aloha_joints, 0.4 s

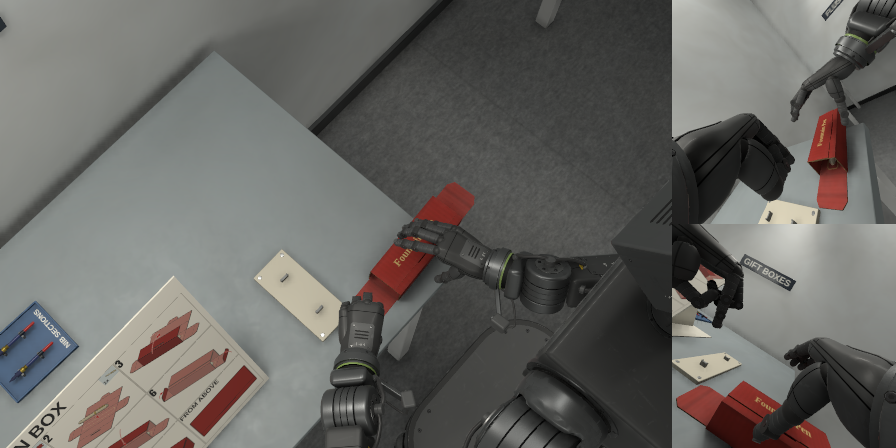R joints -19 15 -49 124 -57 -39 66, 349 30 99, 56 31 -77, 79 9 61, 81, tips 13 -11 103, 18 89 104, 3 89 106, -10 90 102, -23 87 86. L joints -16 68 -24 133 -114 14 159, 346 148 124, 27 -38 -88, -52 72 -47, 0, tips 17 -37 67, 15 -40 105, 5 -37 62, -9 -34 56, -19 -33 50. Torso joints 784. Base. Camera 162 405 1467, 23 -23 -95, -74 -68 -1
[-0.280, 1.185, -0.422, 2.316, -1.995, 0.246, 2.770, 0.00, 0.017, -0.037, 0.067, 0.015, -0.040, 0.105, 0.005, -0.037, 0.062, -0.009, -0.034, 0.056, -0.019, -0.033, 0.050, -0.331, 0.266, -0.849, 2.156, -0.998, -0.686, 1.150, 1.00, 0.013, -0.011, 0.103, 0.018, 0.089, 0.104, 0.003, 0.089, 0.106, -0.010, 0.090, 0.102, -0.023, 0.087, 0.086, 0.784, 0.000, 0.000, 0.000]

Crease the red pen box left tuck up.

[-0.280, 1.185, -0.422, 2.316, -1.995, 0.247, 2.769, 0.00, 0.017, -0.037, 0.067, 0.015, -0.040, 0.105, 0.005, -0.037, 0.062, -0.009, -0.034, 0.056, -0.019, -0.033, 0.050, -0.053, 0.396, -0.814, 2.293, -0.180, -1.024, 0.852, 1.00, 0.013, -0.011, 0.104, 0.018, 0.090, 0.104, 0.003, 0.088, 0.106, -0.010, 0.090, 0.102, -0.024, 0.087, 0.086, 0.784, 0.000, 0.000, 0.000]
